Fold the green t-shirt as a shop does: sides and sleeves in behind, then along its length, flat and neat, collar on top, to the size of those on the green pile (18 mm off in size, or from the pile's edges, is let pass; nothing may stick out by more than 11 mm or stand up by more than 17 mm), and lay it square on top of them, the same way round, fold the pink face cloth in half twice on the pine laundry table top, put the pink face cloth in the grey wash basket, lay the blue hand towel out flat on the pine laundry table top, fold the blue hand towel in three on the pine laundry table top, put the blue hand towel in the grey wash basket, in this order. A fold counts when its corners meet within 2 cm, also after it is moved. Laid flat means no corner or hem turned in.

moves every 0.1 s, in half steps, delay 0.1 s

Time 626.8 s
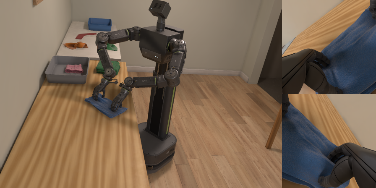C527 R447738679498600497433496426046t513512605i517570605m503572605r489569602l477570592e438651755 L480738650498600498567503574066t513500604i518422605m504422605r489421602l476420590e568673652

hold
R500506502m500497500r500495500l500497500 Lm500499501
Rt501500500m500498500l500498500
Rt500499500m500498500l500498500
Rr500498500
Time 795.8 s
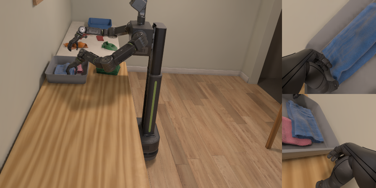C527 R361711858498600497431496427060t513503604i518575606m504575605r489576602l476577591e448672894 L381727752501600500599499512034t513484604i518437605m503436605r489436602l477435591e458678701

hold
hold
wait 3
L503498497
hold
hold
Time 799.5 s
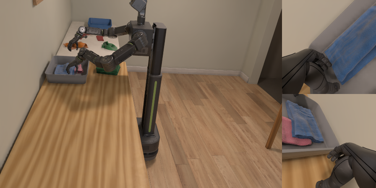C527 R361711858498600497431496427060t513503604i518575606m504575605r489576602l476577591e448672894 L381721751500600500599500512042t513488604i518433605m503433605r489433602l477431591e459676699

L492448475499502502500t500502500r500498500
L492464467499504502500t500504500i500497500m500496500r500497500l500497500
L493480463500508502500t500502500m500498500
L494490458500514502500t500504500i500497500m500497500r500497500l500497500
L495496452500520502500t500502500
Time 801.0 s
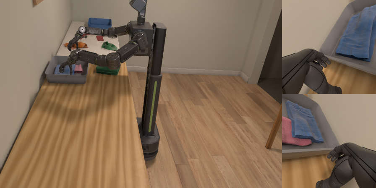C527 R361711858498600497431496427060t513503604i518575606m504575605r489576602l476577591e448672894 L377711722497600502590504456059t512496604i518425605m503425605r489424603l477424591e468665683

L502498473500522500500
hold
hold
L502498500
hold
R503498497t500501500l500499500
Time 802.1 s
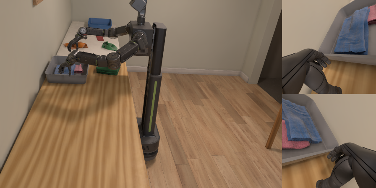C527 R361711853498600498422497437056t513506604i518574606m504575605r490575602l477573592e449673895 L377711718497600502584504445059t512496604i518425605m503425605r489424603l477424591e469665683

R512498448500538500500t500511500i500495500m500496500r500497500l500500499
R513500443500540500500t500501500i500500499m500499500
R516500439500540500500t500507500i500496500m500497500r500497500l500498500e486510477
R517500434500538500500t500496500i500499500
R517498432500536498500t500499500i500497500m500497500r500498500l500497500
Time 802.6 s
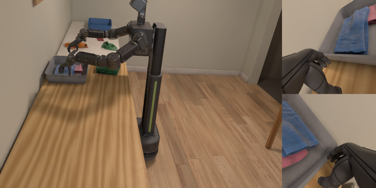C527 R364711841498600500407498464046t513513605i518571605m504571605r490571602l477572592e449675892 L377711718497600502584504445059t512496604i518425605m503425605r489424603l477424591e469665683

R519500432500532498500t500501500m500499500r500497500
R519500432500528498500t500509499i500496500m500499500r500496500l500497500
R521500431501522498500t499500500i500499500
R521502433501514498500t500508499i500494500m500496500r500496500l500497500e475502457
R521508433501508498500t500498500i500498500m500498500r500498500l500499500e473488465
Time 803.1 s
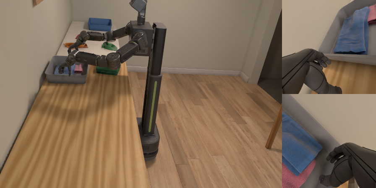C527 R368712825499600500401499486040t513515604i518567605m504569605r490567602l477569592e444679883 L377711717497600502584504445059t512496604i518425605m503425605r489424603l477424591e469664683

R520516438t500500501i500496500m500495500r500497500l500497500e473480472
R520530446499500496500t500502500m500499500e481492472
R518542457499500496500t501511498i500494499m500497499e491508471
R512546474t500501500i500499500m500499500
R505546488t500496500m500498500
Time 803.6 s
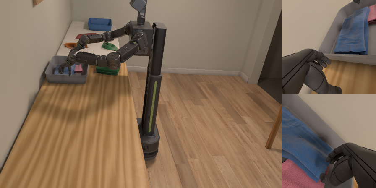C527 R372718812502600501401502488028t513522604i518561605m504565605r490564602l477565592e440678877 L377711717497600503584504445059t512496604i518425605m503425605r489424603l477424591e469664683

R503544497
R502544501
R502530501
hold
R502502501
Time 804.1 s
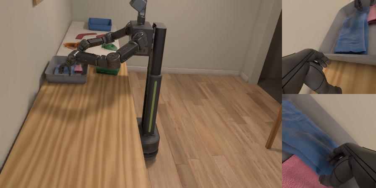C527 R372727811502600501401502488034t513516604i518562605m504563605r490564602l477565592e441682874 L377711717497600503584504445059t512496604i518425605m503425605r489424603l477424591e469664683

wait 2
R502500501
R502502501
R502506501
R502506501
R502508501500500498500
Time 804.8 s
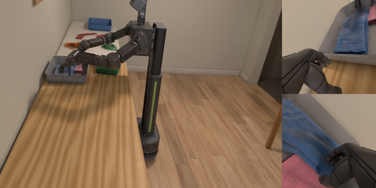C527 R372728811502600501401502488034t513516604i518562605m504563605r490564602l477565592e442682874 L377711717497600503584504445059t512496604i518425605m503425605r489424603l477424591e469664683

R502508501
R502510501
R502510501
R505508503
hold
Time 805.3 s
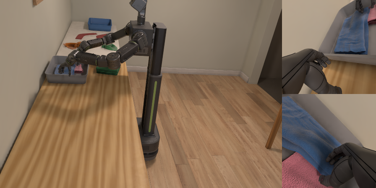C527 R372730811503600501401503488035t513516604i518562605m504563605r490564602l477565592e442683874 L377711717497600503584504445059t512496604i518425605m503425605r489424603l477424591e469664683

R507502503
R509500502
R511500502
R511498502
hold
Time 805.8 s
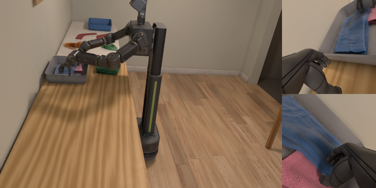C527 R373731812503600501401503488035t513516604i518563605m504563605r490564602l477565592e442683875 L377711717497600503584504445059t512496604i518425605m503425605r489424603l477424591e469664683

hold
hold
R503484503m499499500
R503470503499500502500t500498500i500502500m499501500r500502500l500502500
R501456504m500502500
R499450502499500504500t500497500i500503500m500503500r500503500l500503500
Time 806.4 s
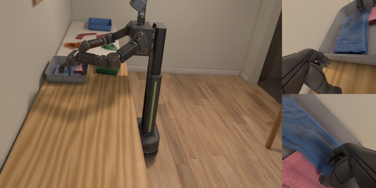C527 R374729812502600500401502488035t513515604i518563605m503563605r490564602l477565592e443683876 L377711717497600503584504445059t512496604i518425605m503425605r489424603l477424591e469664683

R493444506499500504500t500496500i500504500m500504500r500503500l500504500
R491442513499500504500t500497500i500503500l500502500
R490442525499500504500t500495500i500505500m500505500r500504500l500504500e491470521
R488444538t500498500i500502500m500502500r500502500l500502500
R485460549500498502500t500496500i500504500m500504500r500504500l500502500
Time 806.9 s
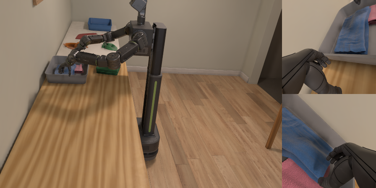C527 R372717814499600500401499488045t513511604i518568605m503568605r490568602l477570592e441679878 L377711717497600503584504445059t512496604i518425605m503425605r489424603l477424591e469664683

R484478555499494502500t500498500i500502500m500502500r500502500l500502500
R484492561499488502500t500496500i500504500m500503500r500504500l500504500
R483498566500480502500t500498500i500502500r500502500l500502500
R482498572500474502500t500497500i500503500m500503500r500503500l500502499
R483498574500468502500
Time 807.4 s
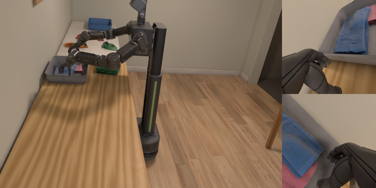C527 R368711826497600499402497481054t512506604i518573605m503572605r490573602l477575592e444674887 L377711717497600503584504445059t512496604i518425605m503425605r489424603l477424591e469664683

R483498574499464502500t500498500i500502500r500502500l500502499
R483496574498460500500t500498500m500501500
R484496572500460500500
R486498569500460500500
R489500564500460502500
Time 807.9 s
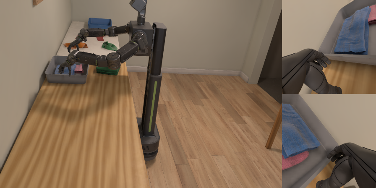C527 R364711842497600498411497455059t512504604i518575605m503575605r489575602l478574592e448669896 L377711718497600503584504445059t512496604i518425605m503425605r489424603l477424591e469664683

R490498560500462502500m500501500r500501500l499504499
R491498556500462502500
R492498551500466500500
R494498534500476500500
hold
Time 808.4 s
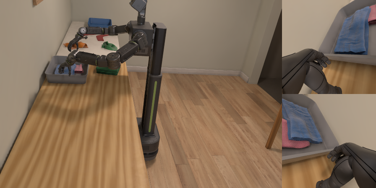C527 R361711856498600497428496431059t512503604i518575605m503575605r489576603l477577591e448668897 L377711718497600502584504445059t512496604i518425605m503425605r489424603l477424591e469664683

hold
hold
hold
hold
R511498487 L507498519
R520496473500502502500 L513496536500498502500
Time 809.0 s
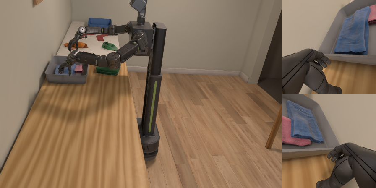C527 R361711858498600497432496427059t512503604i518575605m503576605r489576603l477577591e448668896 L377711718497600502584504445059t512496604i518425605m503425605r489424603l477424591e469664683

R528496462 L517496554
R533494455500504500500e509496510 L519494561500498500500
R536496450 L521494571500498500500
R538496444500504500500 L522494577500496500500
R542496436500504500500 L524494585500496500500
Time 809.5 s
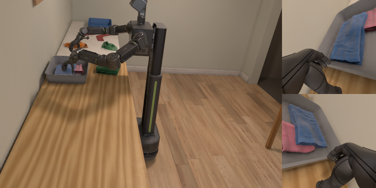C527 R367711849497600498430496429059t512503604i518575605m503576605r489576603l477577591e450667899 L381710731497600502585504447059t512496604i518425605m503425605r489424603l477424591e468665684

R545494432498504500500 L526494592500496500500
R547494429498504500500 L527494596500496500500e473506525
R547494431500504500500 L527494596500496500500
R546492434500504500500 L526494591500496500500
R542494436500504500500 L527496586500496500500
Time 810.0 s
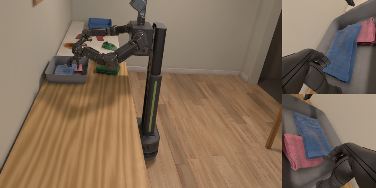C527 R376710833497600498428496431059t512503604i518575605m503576605r489576603l477577591e451668899 L386709751497600502586504450059t512496604i518425605m503425605r489424603l477424591e464667688

R538494442 L522496577
R535496449500504500500 L521496569500496500500
R531496456 L518496559
R526496463 L516496552
R519496475 L512496532
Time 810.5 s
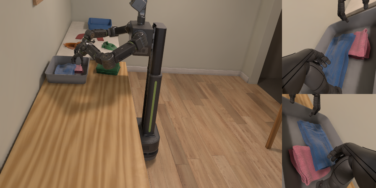C527 R384709821497600498426496433059t512503604i518575605m503576605r489576603l477578591e450671897 L390709768497600501588503452059t512496604i518425605m503425605r489424603l477424591e458670695

hold
L503498503
hold
hold
L503498512500510500500t500499500i500501500m500501500r500501500l499500500
L503500522500522500500t500498500i500503500m500503500r500502500l500502500
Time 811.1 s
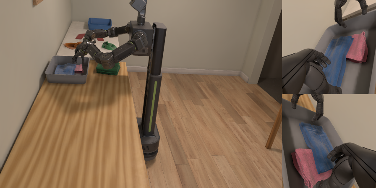C527 R386709819497600498426496433059t512503604i518575605m503576605r489576603l477578591e449671896 L391709771497600501588503452059t512496604i518425605m503425605r489424603l477424591e457671697

L503502530500532500500t501493500m500502500r500503500
L502504533500536500500t500497500m500502500r500501500l500501500
L502508536500538500500t500495500i500503500r500503500l499500499
L503512538500538500500t500487499i500508500m500505500r500505500l499501499
L503516538500540500500t500498500i500504500l499500499
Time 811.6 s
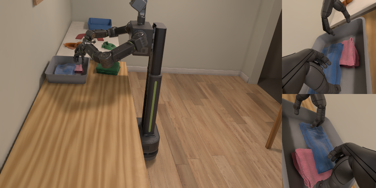C527 R386709819497600498426496433059t512503604i518575605m503576605r489576603l477578591e449671896 L391710778498600502573503431050t513491604i518429605m503427605r489428602l478430593e454670700

L503520538500540500500t500492500i500504500m500503500r500504500l499501499e480498529
L502526536500536500500t500503500i500501500m500503500l499500499
L503530532500530500500t500501500i500502500r500503500l499494498
L505536528500524500500t500499500i500502500m500501500l499499498
L505536521500516500500t500492500i500504500m500501500r500503500l499500498
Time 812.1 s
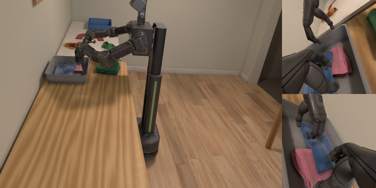C527 R386709819497600498426496433059t512503604i518575605m503576605r489576603l477578591e449671896 L392716786499600502551502414040t513486604i518434605m503433605r489433603l477432594e451671707

L506536515500510500500t500499500i500501500l500498498
L505538511t500494499i500504499m500503499l500501499
L504542507t500504500i500499500m500503500
L505544505t500503500i500500501r500501500
L505544503i500499501
